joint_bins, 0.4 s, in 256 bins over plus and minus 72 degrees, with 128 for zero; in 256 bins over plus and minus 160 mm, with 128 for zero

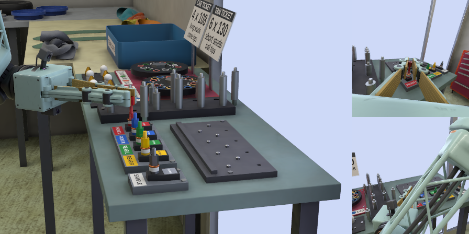R joints 6 70 71 -65 108 -35, 780 -376 886, -60 -80 0, -80 60 0, 14. Torso joints 18. Camera -410 -229 1208, 93 -20 -29, -21 -98 0

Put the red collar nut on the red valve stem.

128 129 127 128 128 128 15 128
